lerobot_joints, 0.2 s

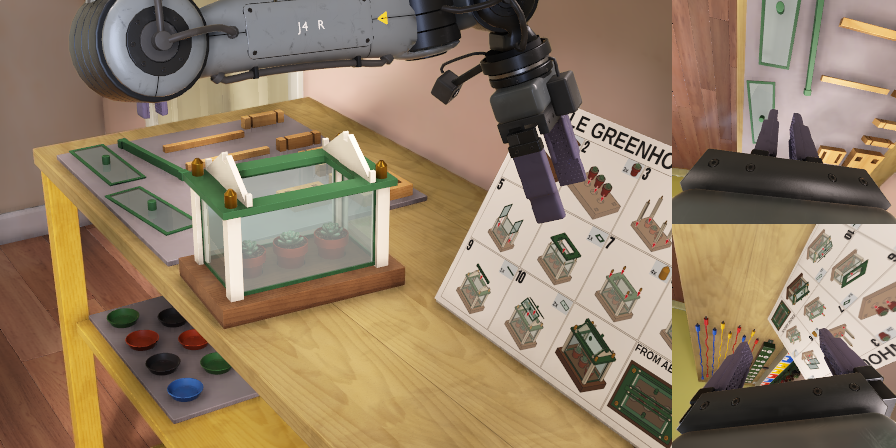R joints -13 20 -15 113 22 -81 34, 405 -304 261, 32 -21 -92, 56 83 0, 94. L joints -29 77 -62 112 3 -31 13, 17 393 146, 1 -3 -100, 93 36 0, 19. Torso joints 727. Base. Camera -17 -1251 688, 18 89 -42, 98 -20 0
{"right_j1.pos": -13.5, "right_j2.pos": 20.0, "right_j3.pos": -15.3, "right_j4.pos": 113.3, "right_j5.pos": 22.2, "right_j6.pos": -80.8, "right_j7.pos": 33.8, "right_grip.pos": 100, "left_j1.pos": -29.1, "left_j2.pos": 77.3, "left_j3.pos": -62.2, "left_j4.pos": 112.0, "left_j5.pos": 2.6, "left_j6.pos": -31.3, "left_j7.pos": 13.5, "left_grip.pos": 21, "t1.pos": 727.0, "forward.pos": 0.0, "left.pos": 0.0, "turn_left.pos": 0.0}

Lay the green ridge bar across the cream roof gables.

{"right_j1.pos": -13.5, "right_j2.pos": 20.1, "right_j3.pos": -15.3, "right_j4.pos": 113.3, "right_j5.pos": 22.2, "right_j6.pos": -80.8, "right_j7.pos": 33.9, "right_grip.pos": 100, "left_j1.pos": -30.3, "left_j2.pos": 78.6, "left_j3.pos": -62.3, "left_j4.pos": 104.0, "left_j5.pos": 3.9, "left_j6.pos": -22.5, "left_j7.pos": 16.9, "left_grip.pos": 21, "t1.pos": 727.0, "forward.pos": 0.0, "left.pos": 0.0, "turn_left.pos": 0.0}
